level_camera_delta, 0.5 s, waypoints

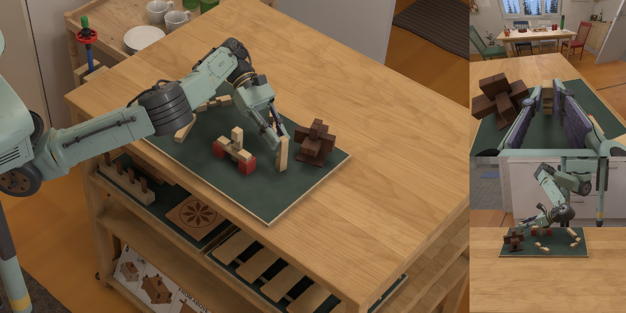R 121 1276 1371, 49 40 -78, -85 0 -53, 19. Base. Camera 1380, 1 70 71, 100 -1 0

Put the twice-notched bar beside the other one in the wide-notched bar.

R500500500500500500522 B500500500
